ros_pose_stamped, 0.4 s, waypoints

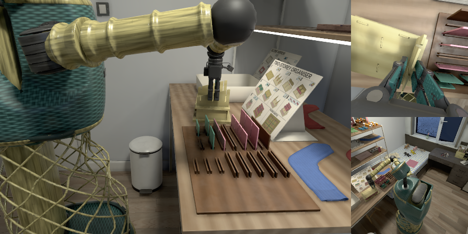R 674 44 127, 1 1 -100, -30 -96 -2, 22. Base. Camera 299 -1028 460, 17 91 -37, 98 -18 1
pose: {position: {x: 0.6744, y: 0.0436, z: 0.1266}, orientation: {x: -0.989, y: 0.150, z: -0.006, w: 0.007}}
gripper: {position: 0.0217}
base: {forward: 0.0000, left: 0.0000, turn_left: 0.000}

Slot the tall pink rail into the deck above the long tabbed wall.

pose: {position: {x: 0.6746, y: 0.0434, z: 0.1334}, orientation: {x: -0.989, y: 0.150, z: -0.009, w: 0.000}}
gripper: {position: 0.0220}
